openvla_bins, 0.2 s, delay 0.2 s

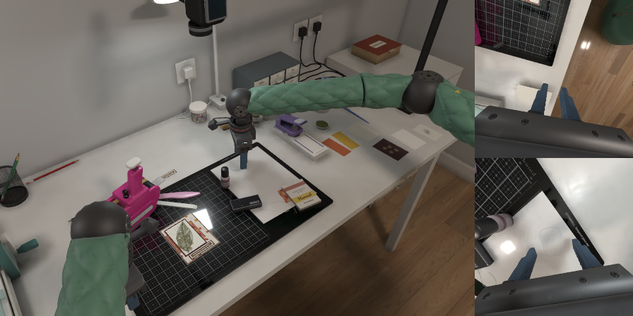R 10 -2 1210, 0 75 67, -23 -65 73, 70. L -208 266 711, 0 75 66, 64 50 -58, 24. Camera 846, -1 -75 -66

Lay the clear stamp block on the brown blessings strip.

127 132 132 128 128 128 145 128 128 128 128 128 128 56
